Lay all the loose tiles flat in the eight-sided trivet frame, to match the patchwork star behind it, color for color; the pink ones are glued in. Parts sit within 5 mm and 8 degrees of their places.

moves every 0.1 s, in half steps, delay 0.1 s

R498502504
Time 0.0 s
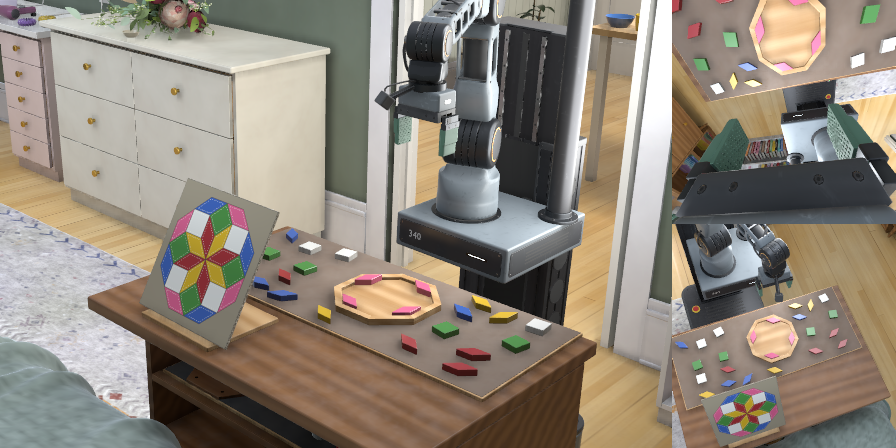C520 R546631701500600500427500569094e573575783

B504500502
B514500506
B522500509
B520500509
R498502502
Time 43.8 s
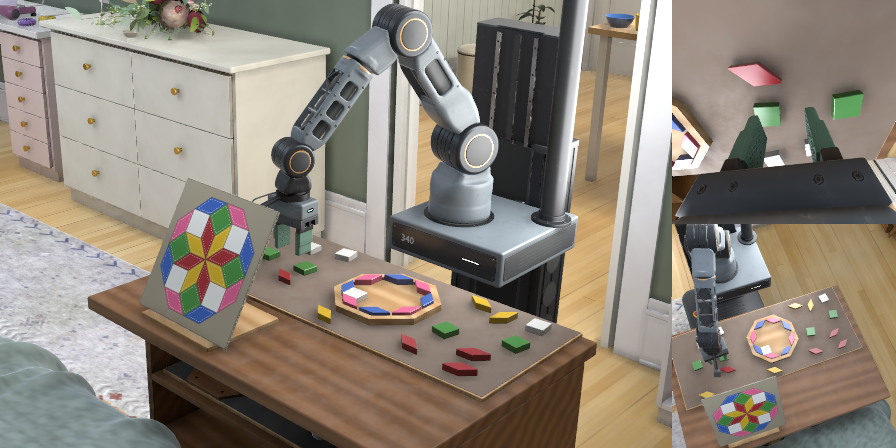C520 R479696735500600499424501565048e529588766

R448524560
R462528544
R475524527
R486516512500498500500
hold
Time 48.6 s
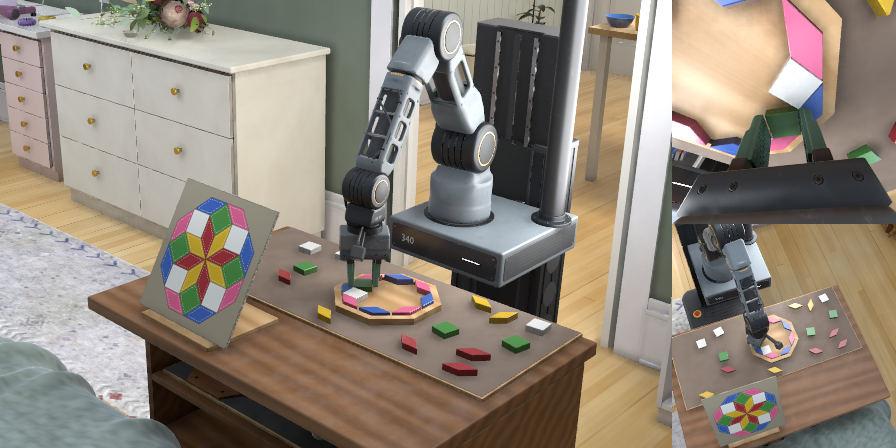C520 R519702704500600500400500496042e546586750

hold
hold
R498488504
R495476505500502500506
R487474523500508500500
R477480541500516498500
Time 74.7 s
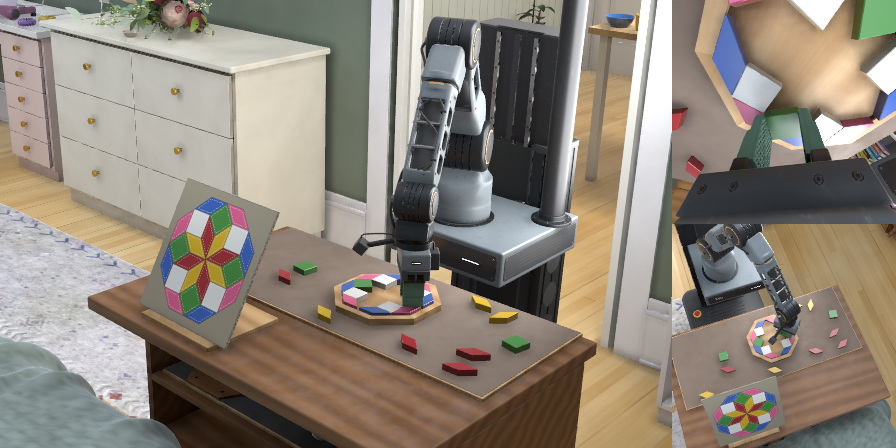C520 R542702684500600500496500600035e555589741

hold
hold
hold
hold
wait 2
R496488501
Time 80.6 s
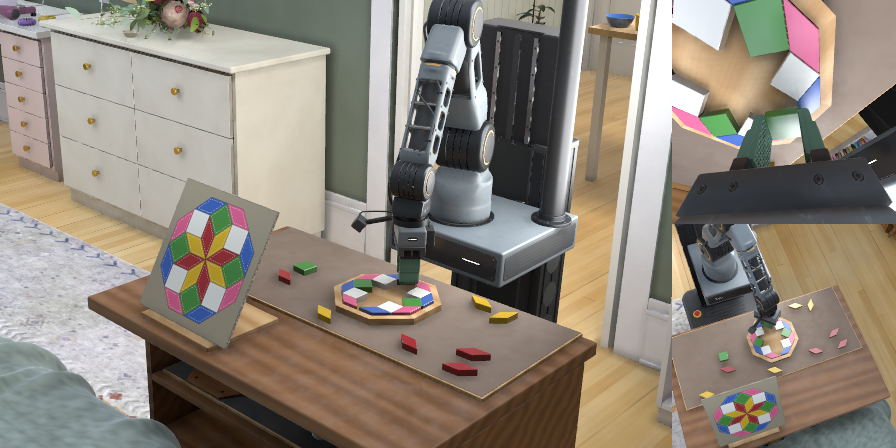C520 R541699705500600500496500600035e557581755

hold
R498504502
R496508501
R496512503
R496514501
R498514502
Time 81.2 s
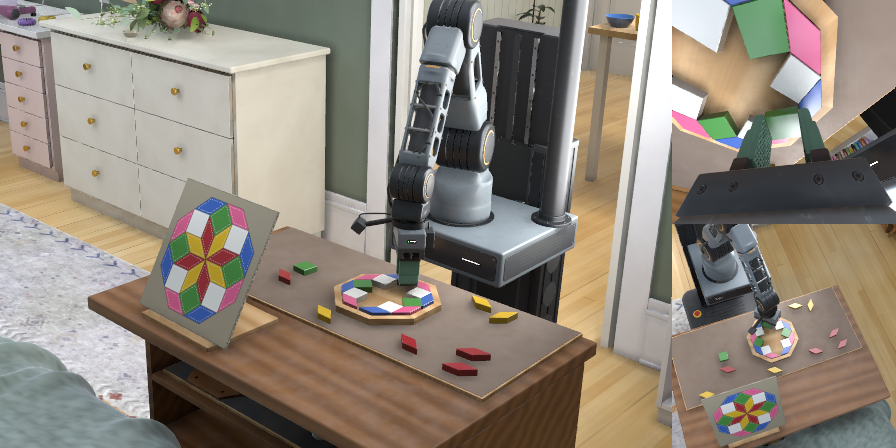C520 R540700705500600500496500600035e557582753

R500512504500500498514
R500508504500500498507
R500504504
R500502502500500500500
hold
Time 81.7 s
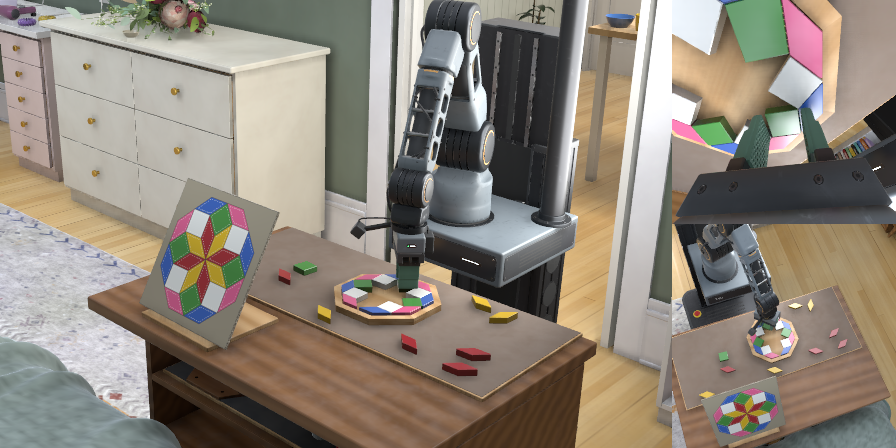C520 R541702705500600500496500600048e556582752

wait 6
R496502501
hold
hold
hold
R498490504
R494478503500498500506
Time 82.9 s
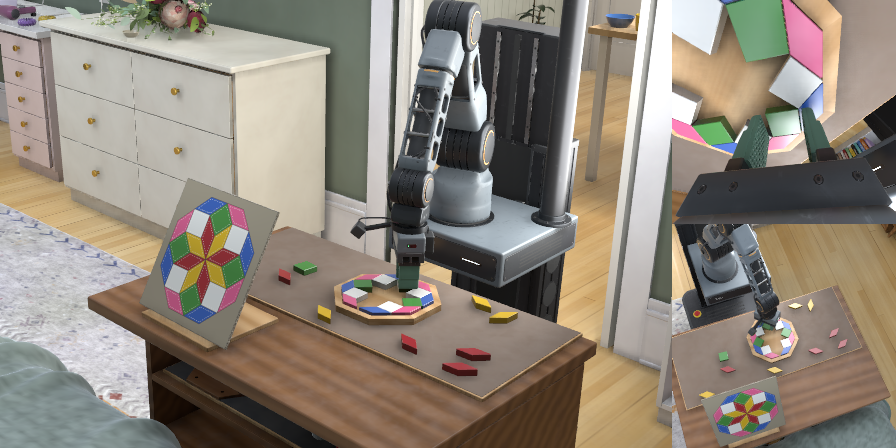C520 R540702705500600500496500600042e556582753

R478474511500492500500
R457478519500486500500
R434488532500478500500
R419498538500470500500
R412504542502466500500
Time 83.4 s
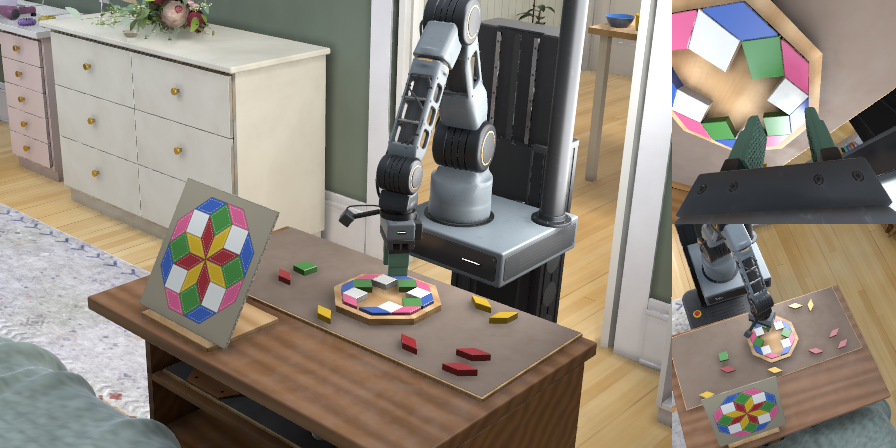C520 R530696710500600500483500599048e553580759

R411504539502466500500
R411502539500468500500
R410504541500468500500
R410504541502468500500
R413506540502468500500
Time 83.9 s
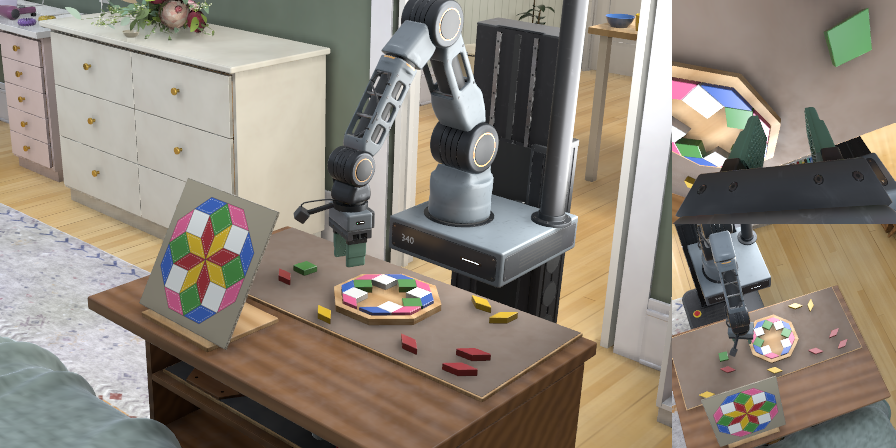C520 R507696720500600499454501589048e543583761

R421514537502470500500
R432522532502474502500
R449526522500482502500
R466524514500488500500
R483516508
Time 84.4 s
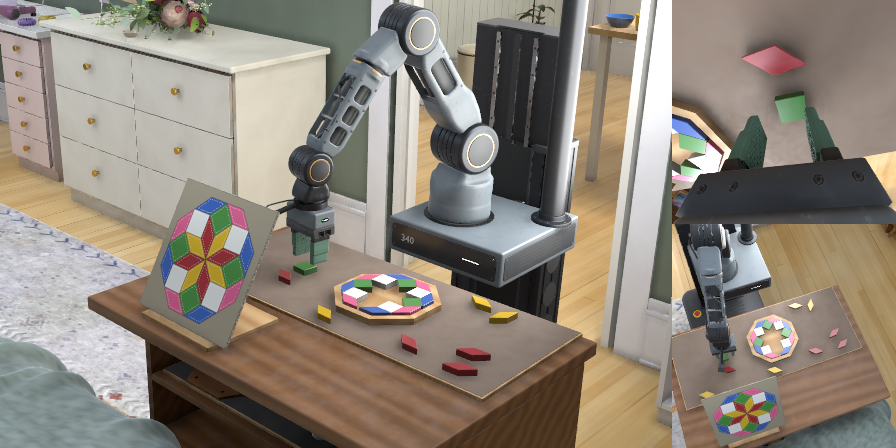C520 R490700728500600500435500576048e533588761

hold
hold
hold
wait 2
R500502500
hold
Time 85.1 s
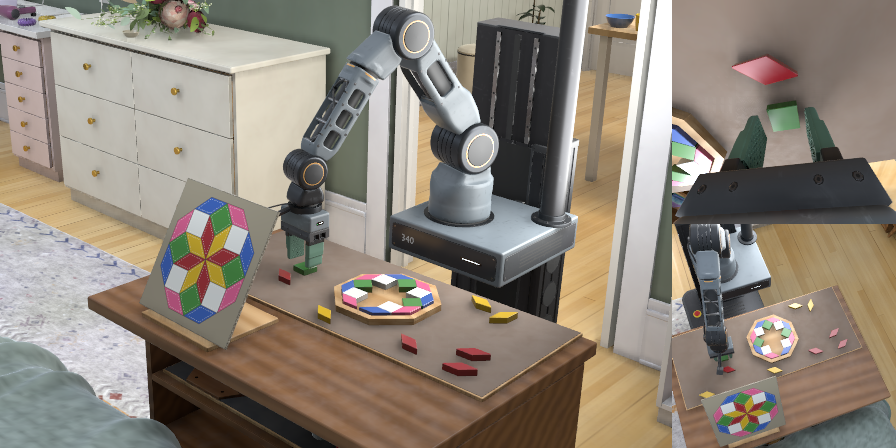C520 R489701728500600500434500575048e532588761

hold
hold
R498516502
R498528504500500500481
R498524504
R498510502
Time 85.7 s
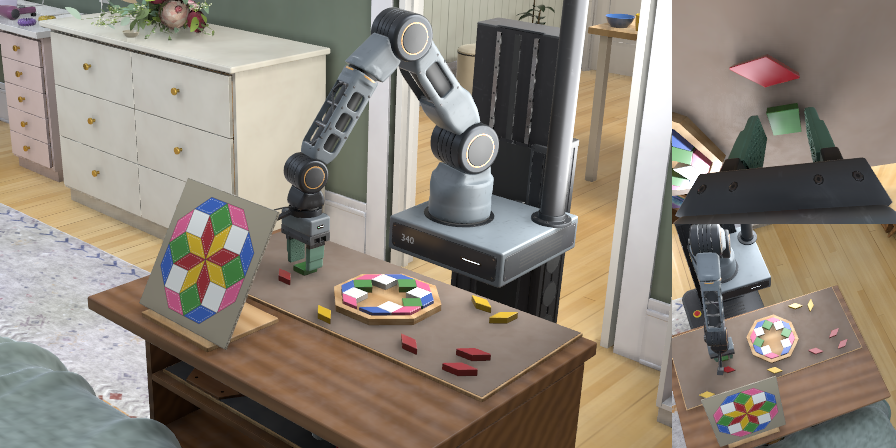C520 R489705728500600500434500575048e530590760

hold
hold
hold
hold
hold
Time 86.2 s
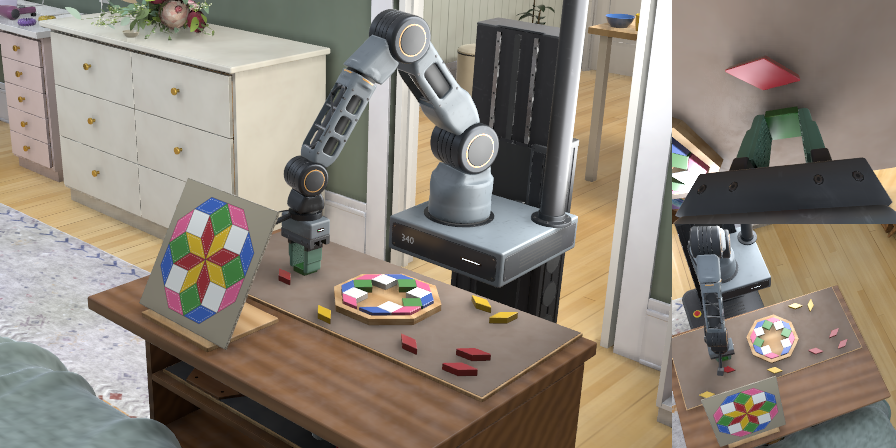C520 R489705728500600500434500575035e530590759

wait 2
R498482502
R498462500
R508458487500492500500
R518470470500482500500
R530484453500474500500
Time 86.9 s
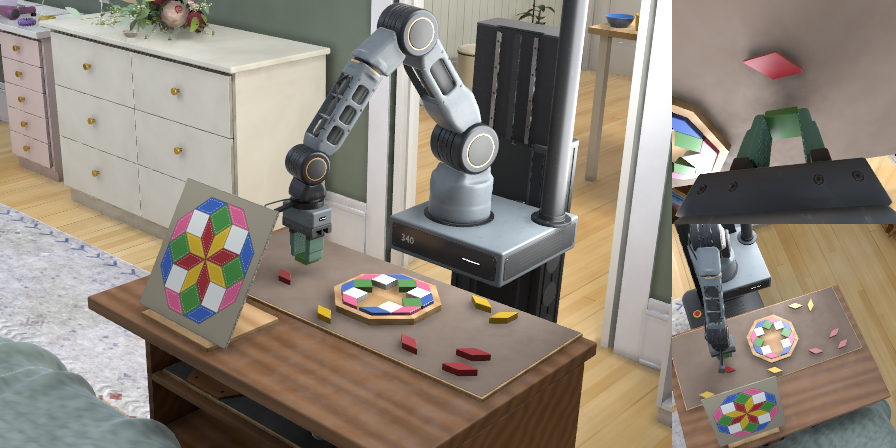C520 R491697725500600500430500571035e536586761

R535496442500468500500
R540502436500464498500
R540504436500462498500
R540502436498464500500
R540502436498464500500
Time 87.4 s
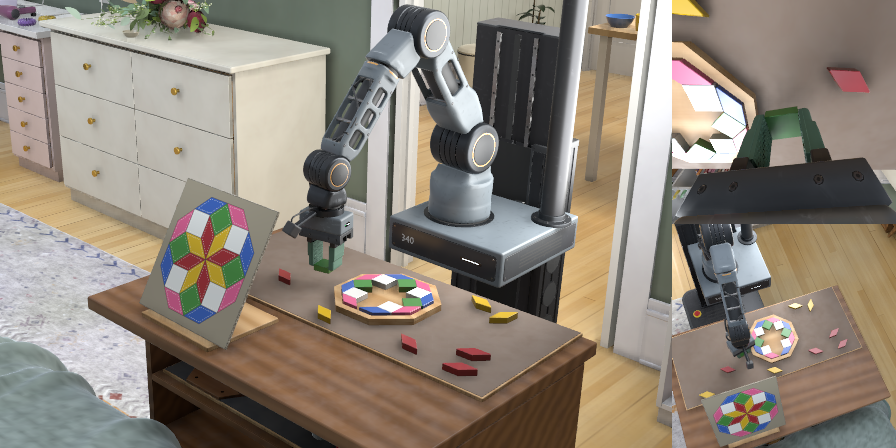C520 R502696708500600500411500545035e540587754

R540502436500464498500
R540502436500464498500
R540504436500464500500
R540506438498464500500
R535510442498466500500
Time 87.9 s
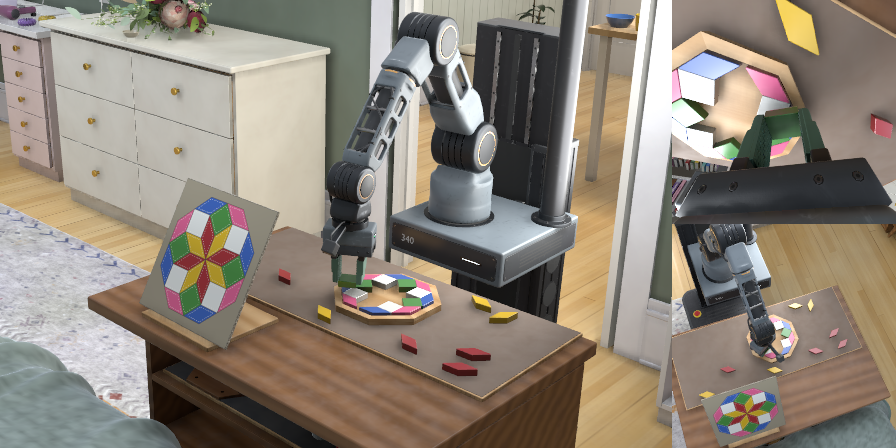C520 R514697691500600500401500513035e544589746

R530512451498472500500
R522514466500480500500
R513512479500488498500
R505508491500494498500
R500504498
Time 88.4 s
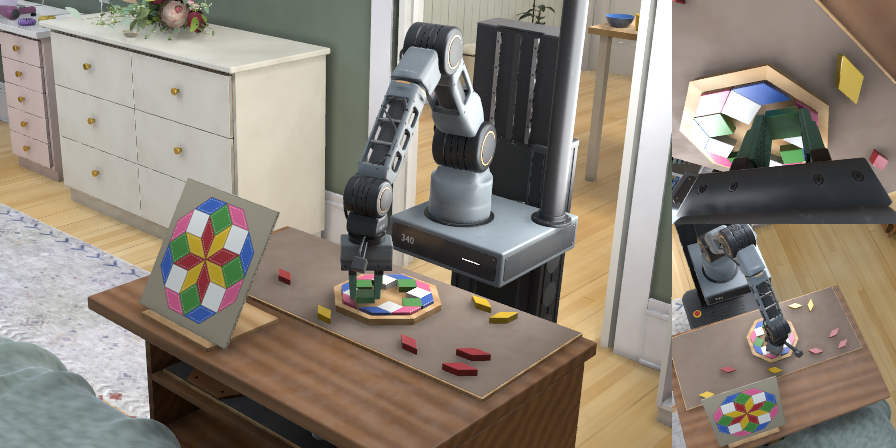C520 R520699683500600500400500496035e546592740

hold
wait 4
R498500504
hold
R498502502
hold
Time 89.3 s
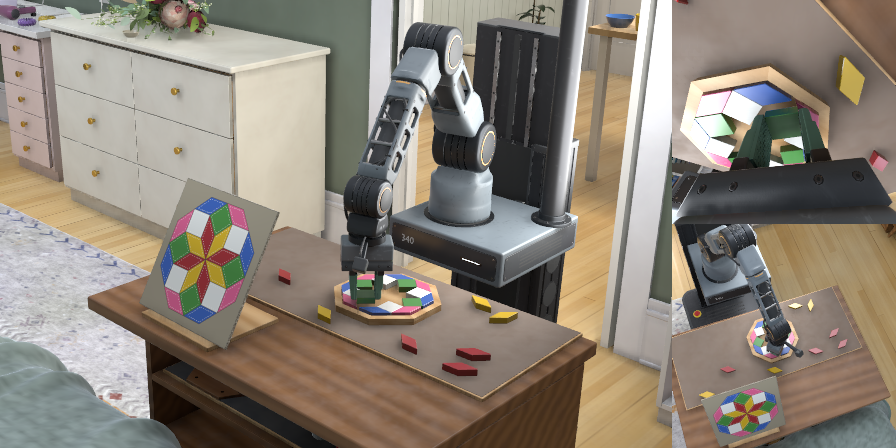C520 R519699683500600500400500496035e546592741

hold
R500502500
R502504498
R502510500
R498516502
R496516501
R496512500500500500514
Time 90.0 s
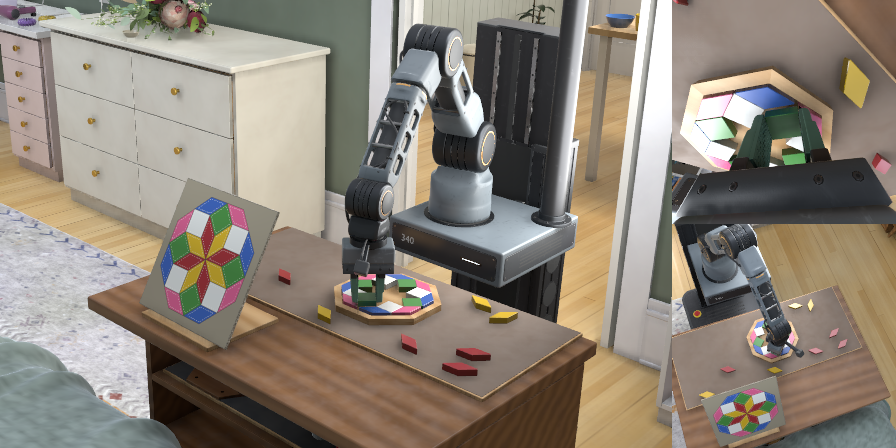C520 R520701682500600500400500496035e545593739

R498506500500500500507
hold
hold
hold
hold
hold
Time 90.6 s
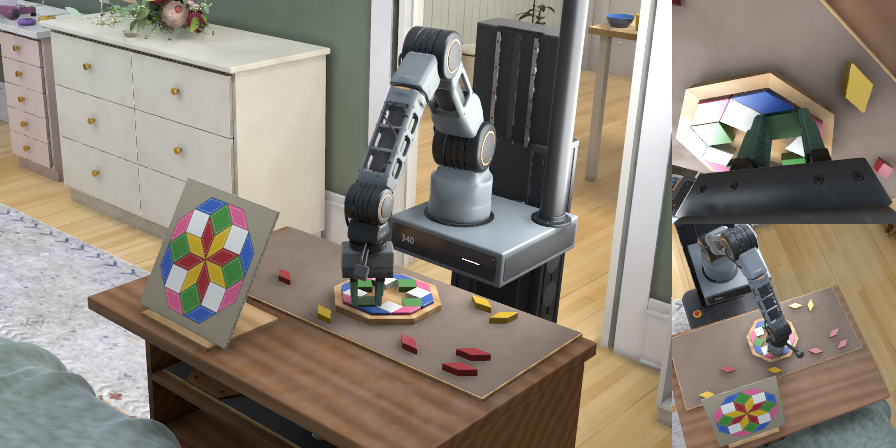C520 R520702682500600500400500496037e545593739

hold
hold
hold
R498488502
R496476501498500500495
R480472496498502500500
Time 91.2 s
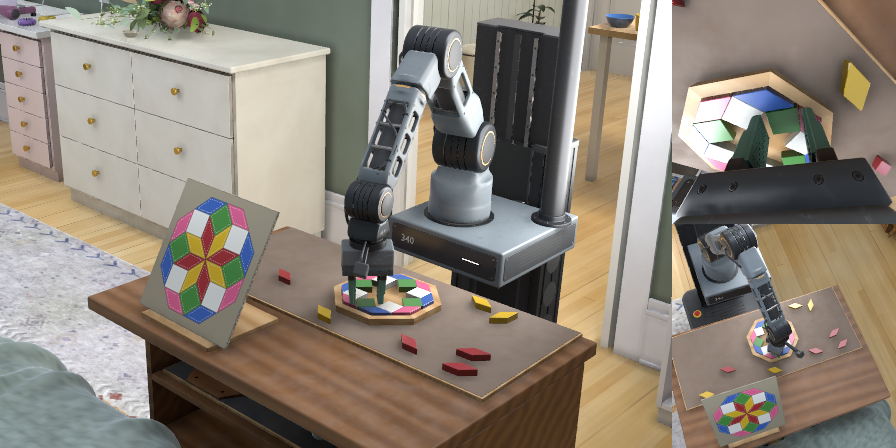C520 R520699682500600500400500496042e546592740

R463478487
R444492479502504500500
R434506476502504500500
R435516474500504500500
R442522477498504500500
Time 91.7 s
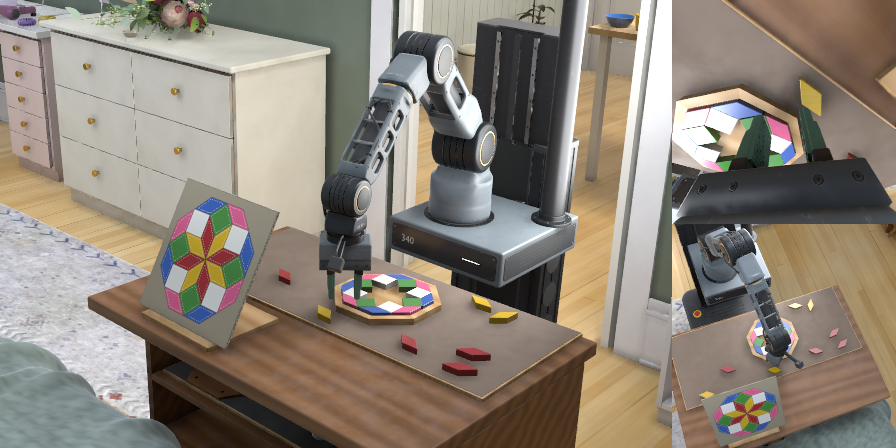C520 R506697676500600500400500499037e539598737

R458524485
R473522491500502500500
R486512496
hold
hold
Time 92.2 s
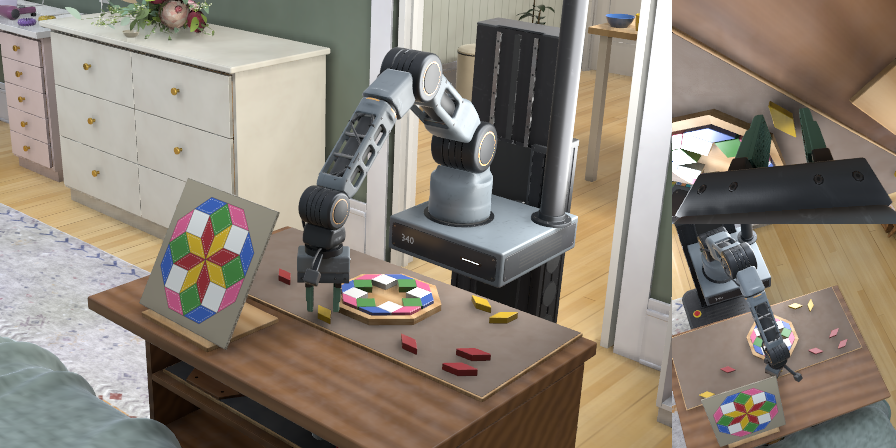C520 R500701673500600500400500501037e535603734

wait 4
R500504500
hold
hold
hold
R500514502
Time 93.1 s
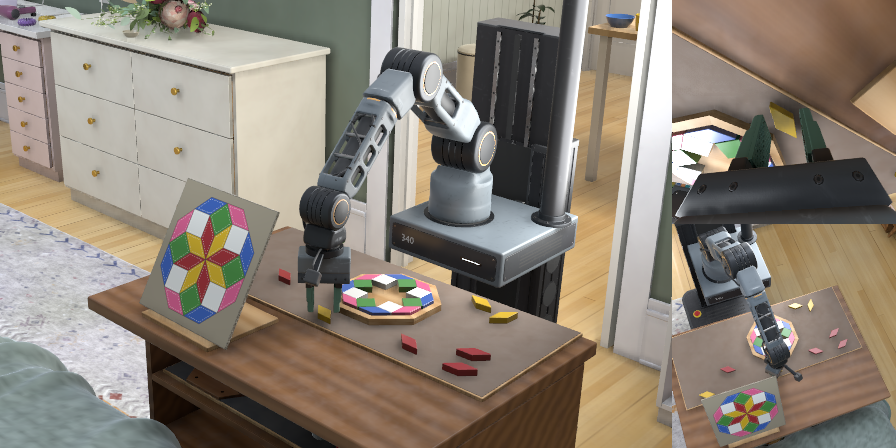C520 R500701673500600500400500501037e535603734

R500526500500500500481
R500524500
hold
hold
hold
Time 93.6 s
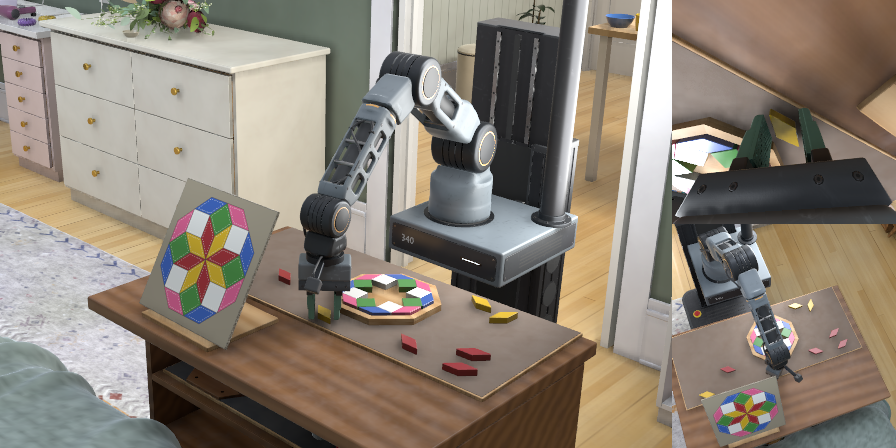C520 R500705673500600500400500501026e535605733

hold
hold
hold
R498482502
R501462504
R516454518500498500500
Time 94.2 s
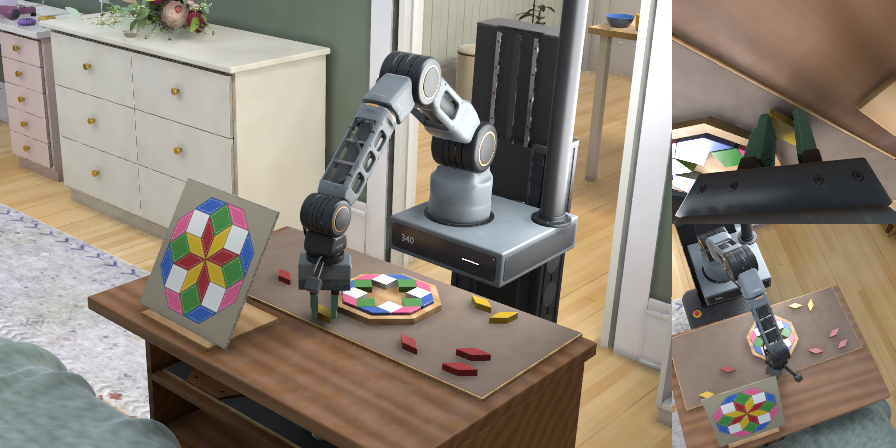C520 R500702673500600500400500501024e536603734

R532464534
R548480550500498500500
R563496562500496500500
R568502567500496498500
R568504567500496498500
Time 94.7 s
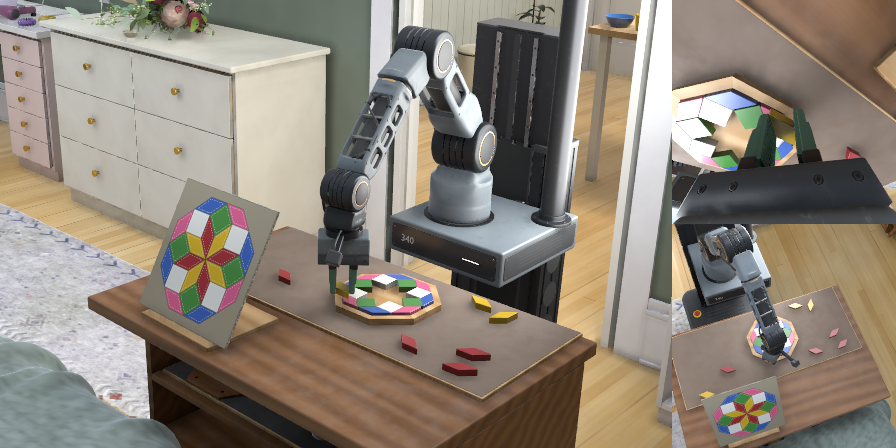C520 R512696685499600500400499498024e545590744

R561508562
R554514553500498498500
R538516539
R523514525502498500500
R508508513
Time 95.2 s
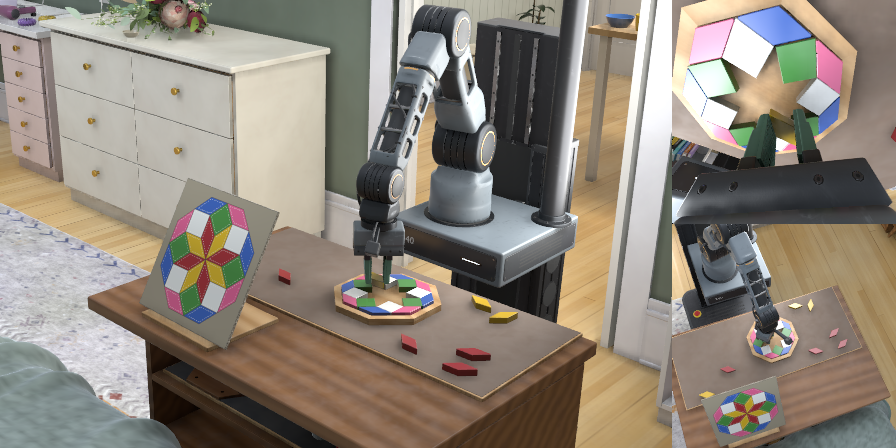C520 R526698698500600500400500496024e551584750

R501504504
R498504502500500498500
hold
R498502502
hold
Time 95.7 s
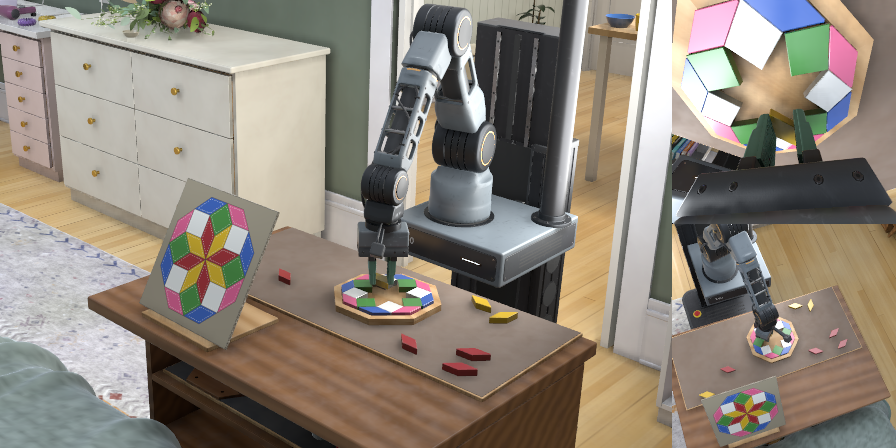C520 R527699699500600500400500496024e551584750

R496504500
R492510499
R492514499
R496516501
R498514504
R498512504498500500515
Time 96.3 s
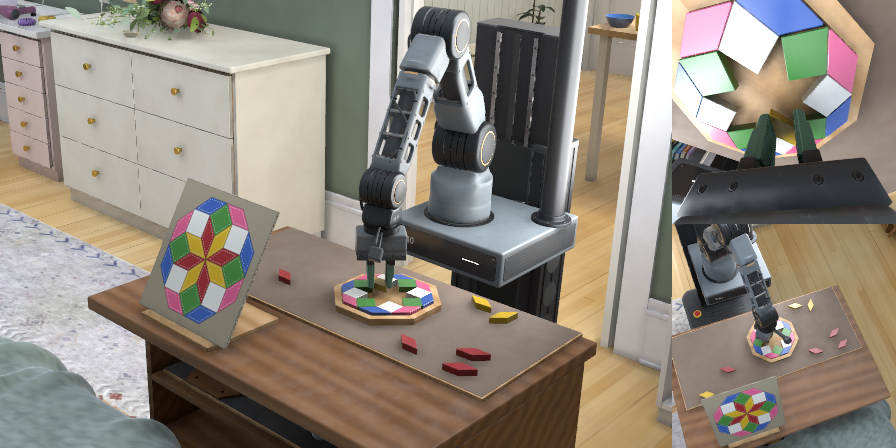C520 R527701699500600500400500496024e549586748

R498508502498500500507
R498504502
hold
hold
hold
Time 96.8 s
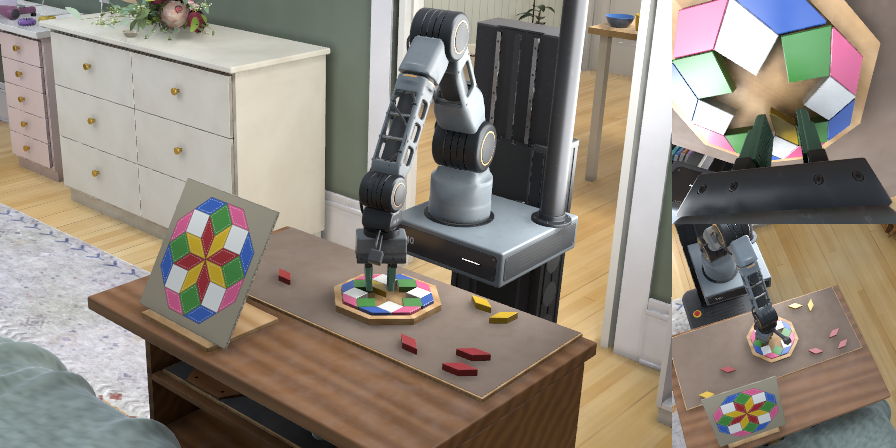C520 R527702699500600500400500496031e549586748

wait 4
R496502503
hold
hold
hold
R498488502
R494476503500500500506
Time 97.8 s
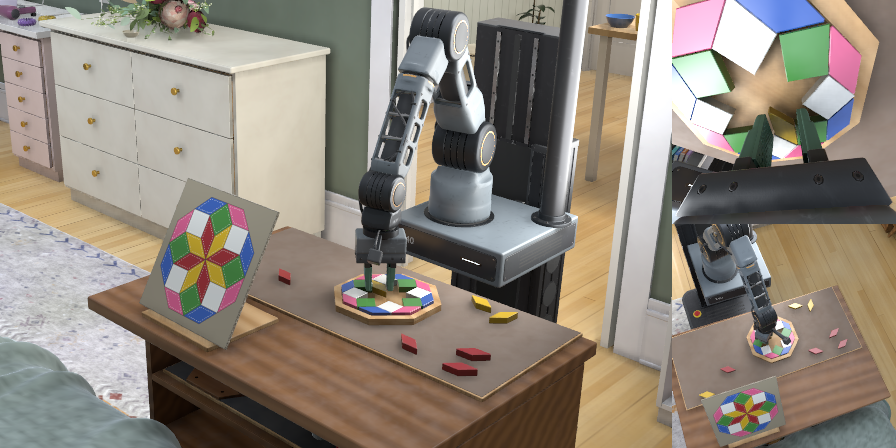C520 R526701699500600500400500496031e550586749

R476474511
R453480518
R426488529
R409498535502502500500
R402504540
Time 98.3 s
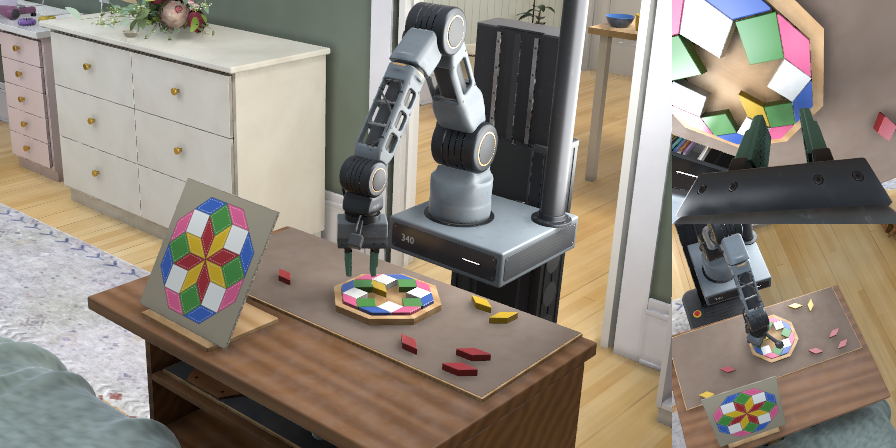C520 R512696704500600500400500496037e545585753

R400504540
R400502540
R403504538500502500500
R411514535
R424524531
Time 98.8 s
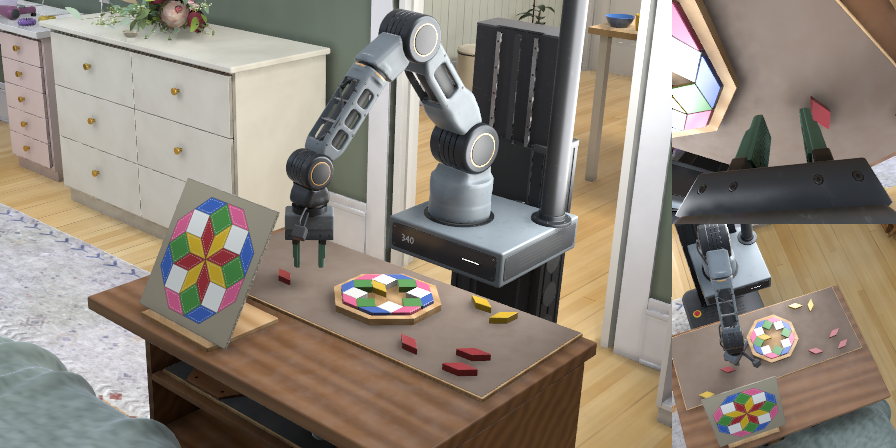C520 R487697714501600500400501498037e532590755

R443528521
R464524514
R483516508
hold
hold
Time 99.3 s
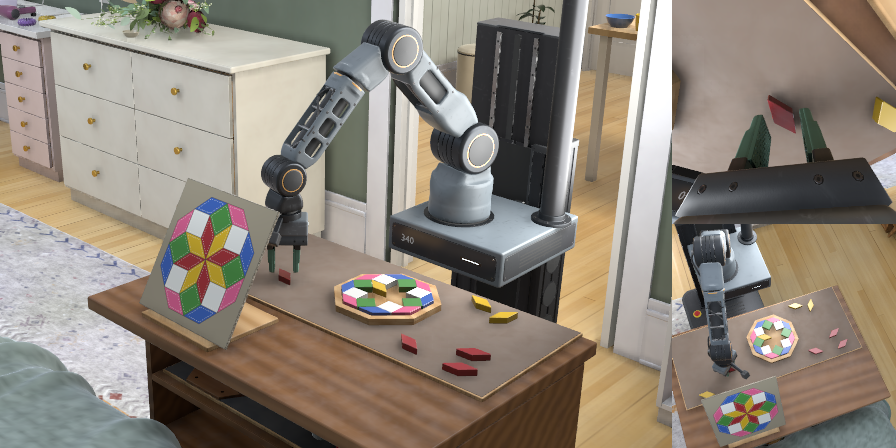C520 R479701717500600500400500498037e526594755

R498502500
R498504500
R498516500500502500500
R500526500
R500520500
hold
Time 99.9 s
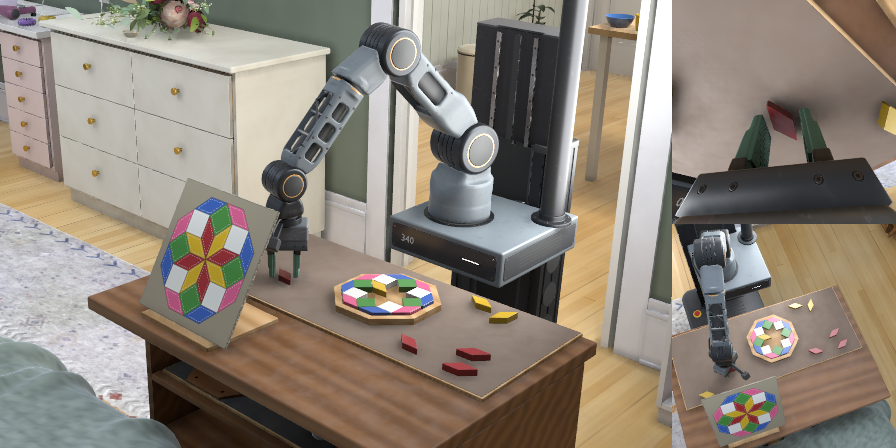C520 R479705717500600500400500499037e525596754

R498504502
R498504502500500500481
hold
hold
R498504502
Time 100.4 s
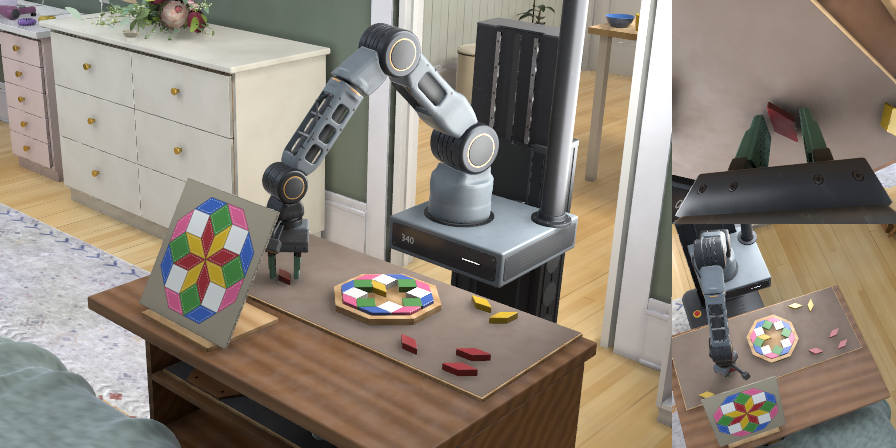C520 R479705717500600500400500499034e525596754

hold
hold
hold
hold
R498482502
R500462500500502500500
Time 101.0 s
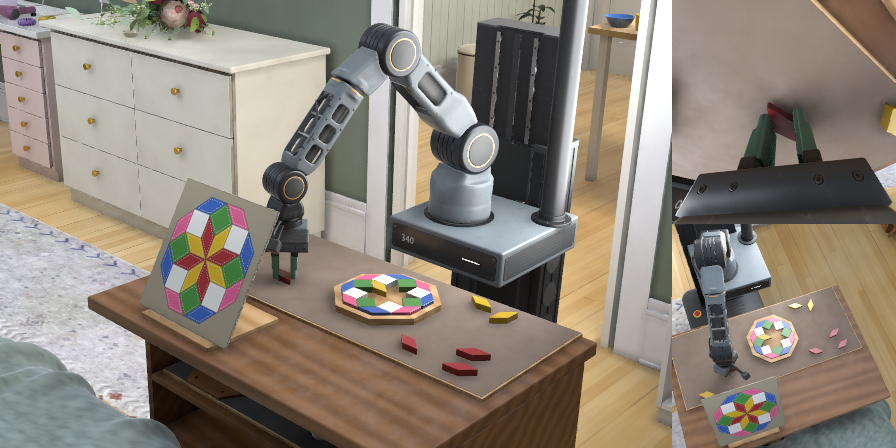C520 R479704717500600500400500499024e526595754

R519456494500508500500
R540466487500516498500
R563482482500526498500
R580496476500534500500
R588502473500536500500
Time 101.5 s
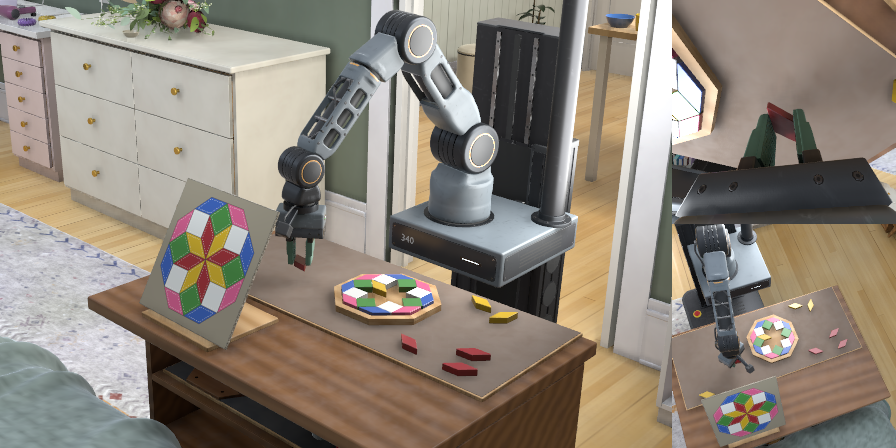C520 R492696713500600500401499517024e536588756

R588502473498536498500
R586502474498536498500
R586502474498536498500
R588502473498536498500
R586504474498536500500
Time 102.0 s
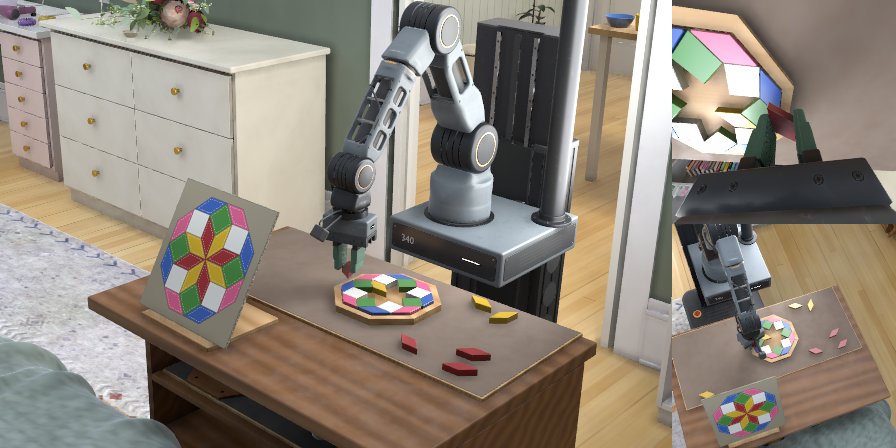C520 R516696706500600500413500549024e547584755

R577508477500532500500
R567514480500528498500
R548516486498520498500
R529514492498512498500
R513508496498506498500
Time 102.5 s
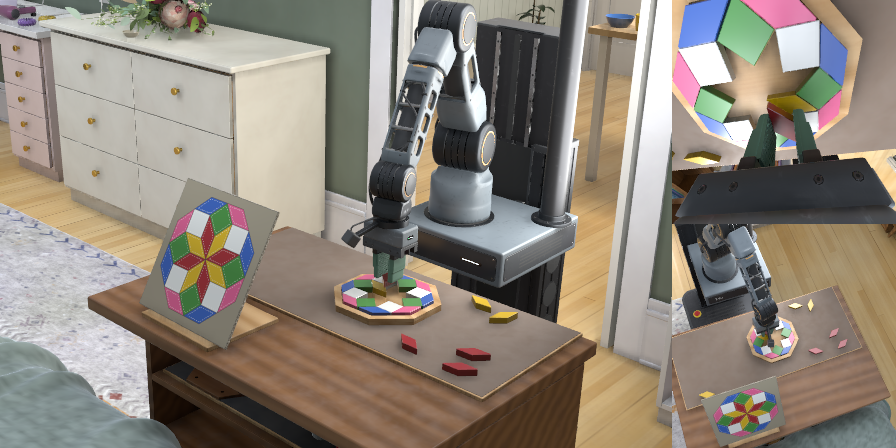C520 R532698701499600500426500567024e553583752

hold
hold
hold
R496506503
R498510504
R498514504
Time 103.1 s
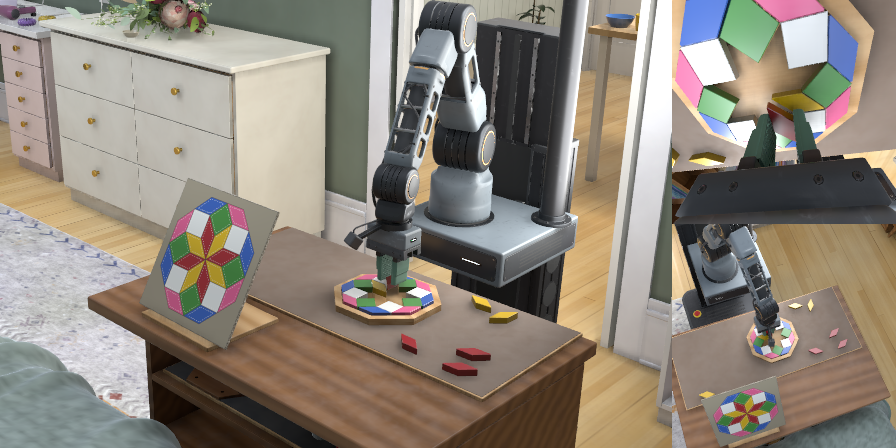C520 R533700701500600500427500568024e553583752

R498516502
R498514504
R498510504500500500515
R498506504500500500507
hold
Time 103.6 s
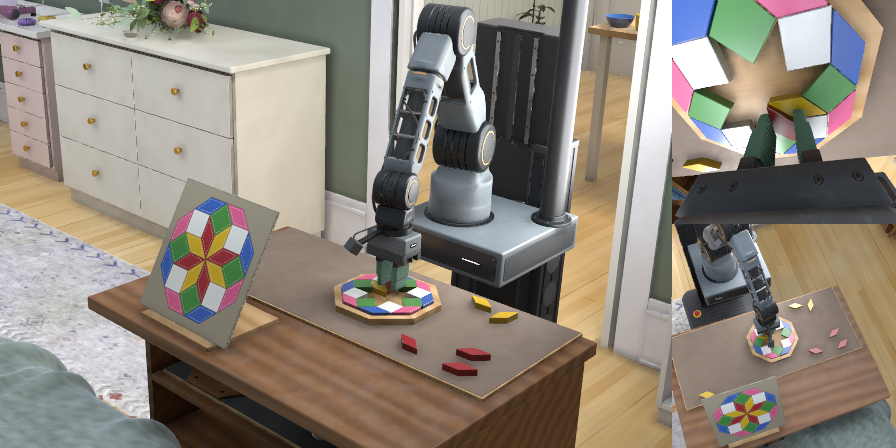C520 R533702702500600500427500568024e552584750

hold
hold
hold
hold
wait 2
R498490502
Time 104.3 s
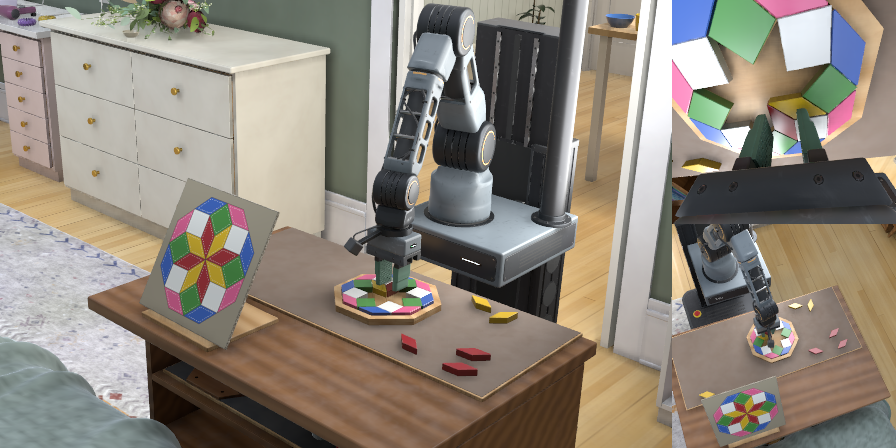C520 R533702702500600500427500568031e552584750

R500476500500500500506
R517472492
R539478481
R560490469
R574498459500502498500
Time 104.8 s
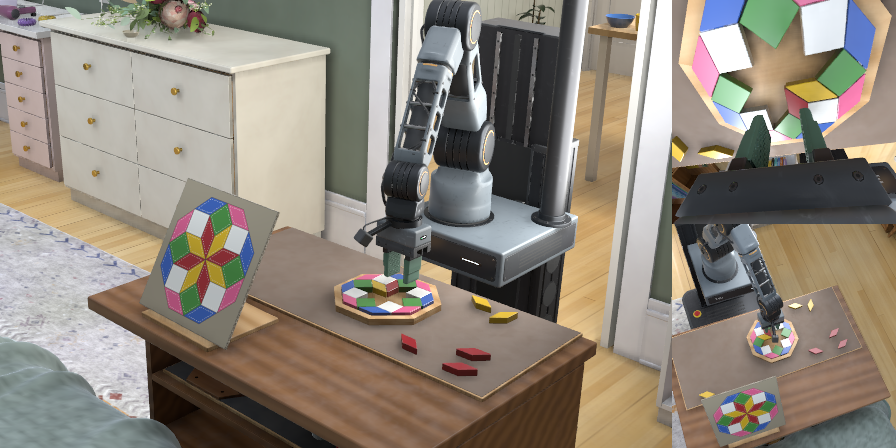C520 R541696698499600500427500568037e558582752

R582502456
R584502456500502498500
R584502456500502500500
R584502456500502500500
R584502456500502498500
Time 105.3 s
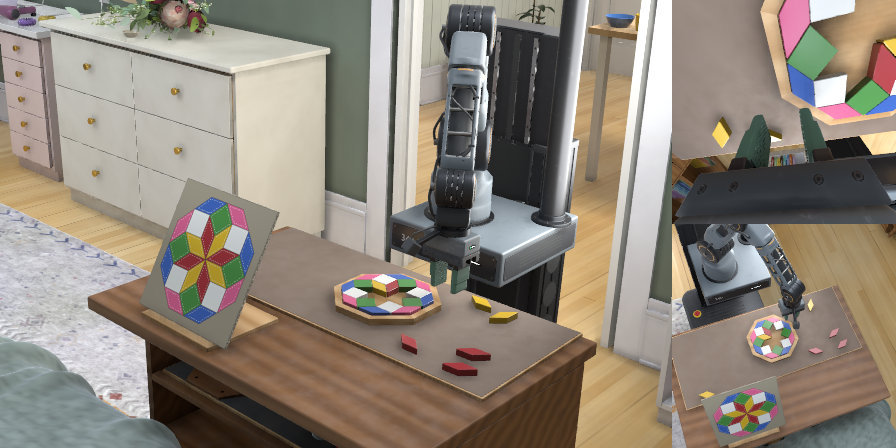C520 R564696686499600501428499569037e566584746

R582504458498502498500
R575514461498502498500
R565522466
R545526475500502498500
R528522485
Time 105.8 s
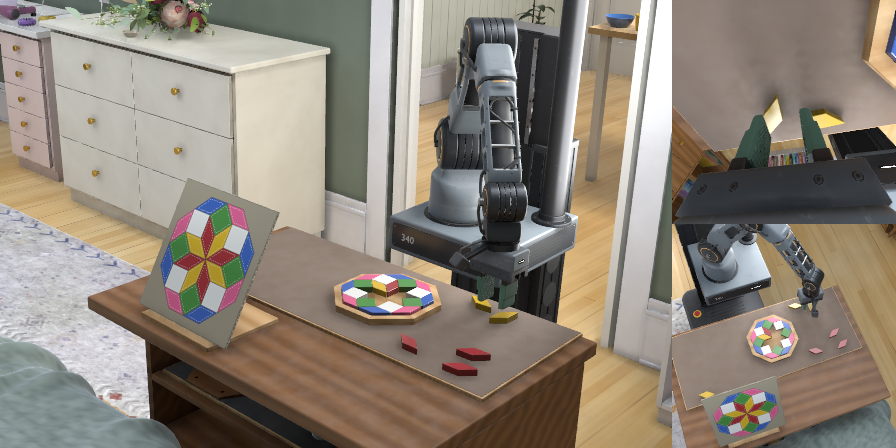C520 R582700676499600501429499571037e574589738

R513514494
hold
hold
hold
hold
R496514503
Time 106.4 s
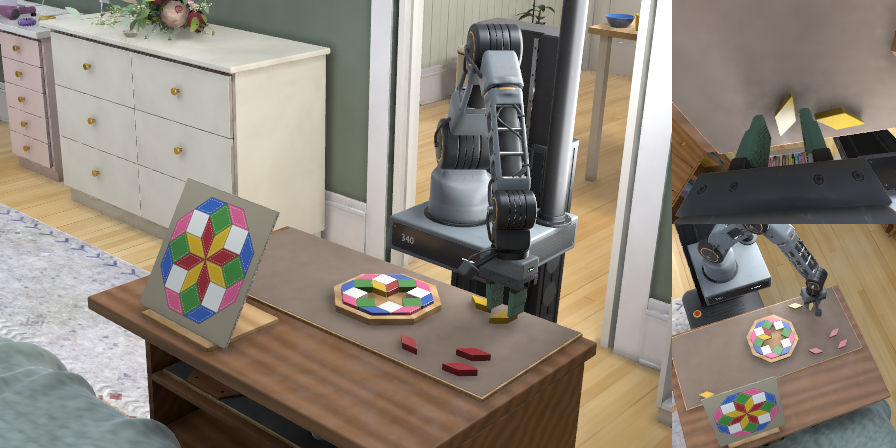C520 R584701675500600500429500571037e575590737

R494526503498502500481
R494524503
hold
hold
hold
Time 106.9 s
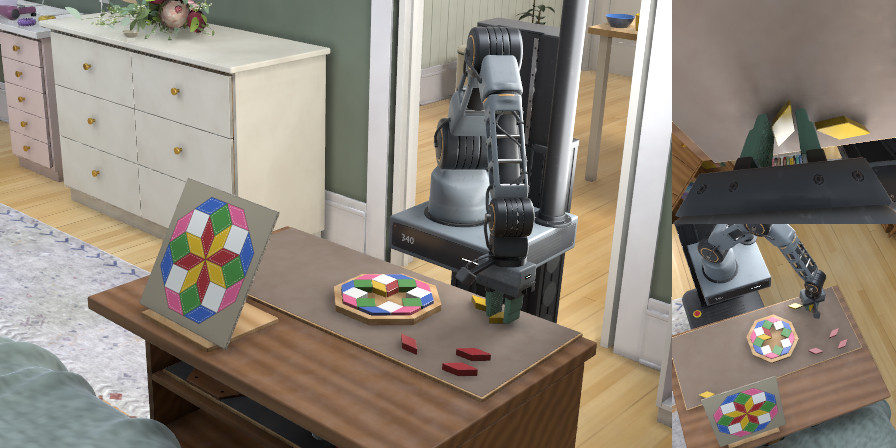C520 R584705675500600500430500572025e574591735

hold
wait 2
R498480502
R496460503
R476456513
R453466522
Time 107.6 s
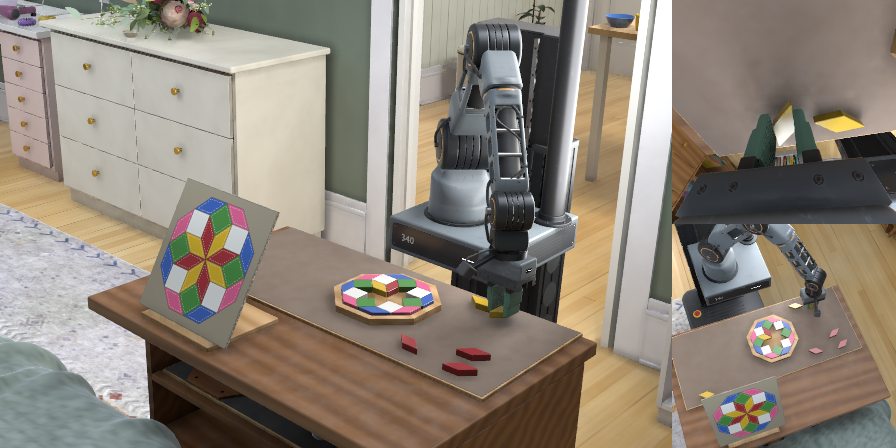C520 R583700675500600499430500571024e573588739

R429482534502498500500
R412496544502496500500
R404502547
R403502549500498500500
R403502549500496500500
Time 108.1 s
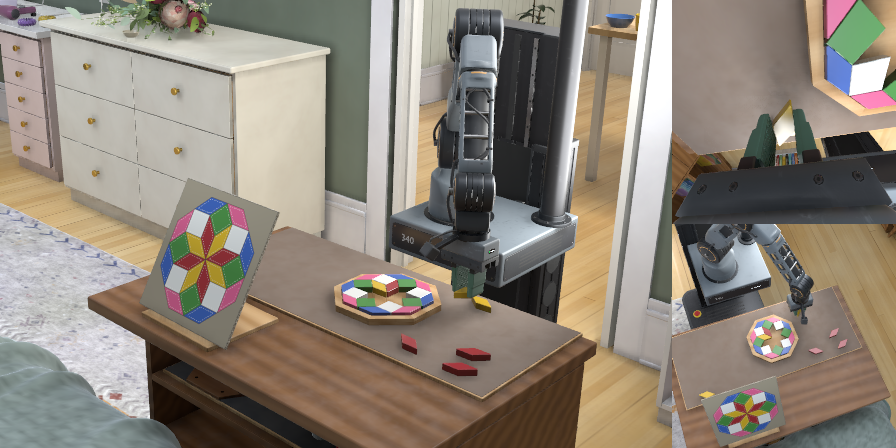C520 R562696685500600500429500570024e564584747

R404504547
R412508542502498502500
R425514537502498502500
R444516527
R464516518
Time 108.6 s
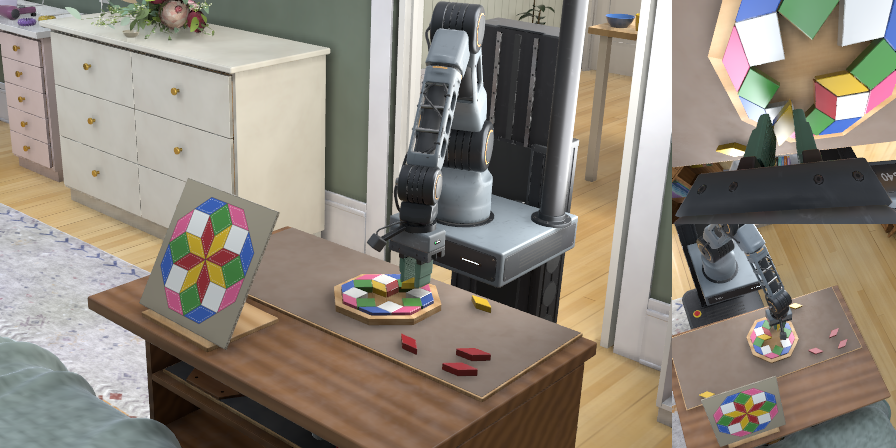C520 R540698696500600500427500568024e556583750

R481510510
hold
R498502502
hold
hold
